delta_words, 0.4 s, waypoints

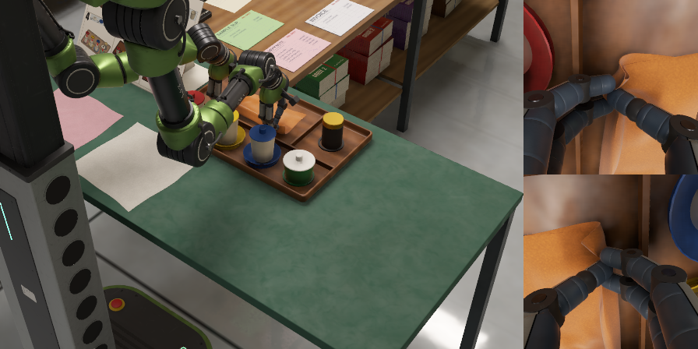R 22 1352 1684, -1 100 -1, -62 -2 -78, 0, tips 0 -7 144, 12 0 146, -12 -3 145. L -115 1352 1793, -1 100 -1, 62 1 78, 0, tips 0 6 140, 12 -5 142, -12 -3 145. Base. Camera 2168, 0 67 74, 100 1 0

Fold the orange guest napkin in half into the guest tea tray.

R left 5 up 1 near 6 tipaway 0t500530480i500475484m500478485 L left 4 up 1 near 6 tipaway 0t500480488i500511494m500522488 B500500500
